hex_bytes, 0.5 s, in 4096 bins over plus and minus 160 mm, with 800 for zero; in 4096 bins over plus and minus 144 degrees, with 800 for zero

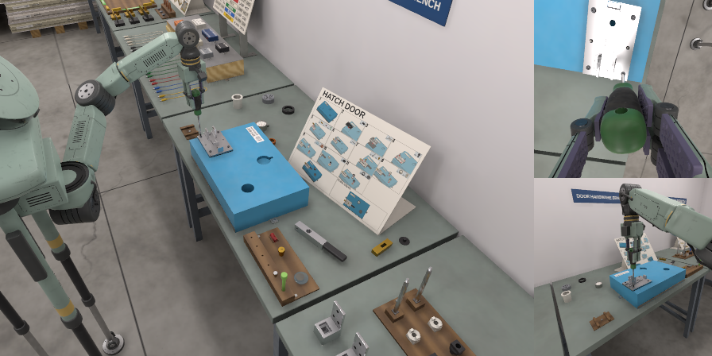R -258 778 1288, 0 100 1, -81 0 -59, 31. Base. Camera 1042, 0 67 74, 100 0 0

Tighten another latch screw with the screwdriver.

7FC8077F5805804B76FDA800800800
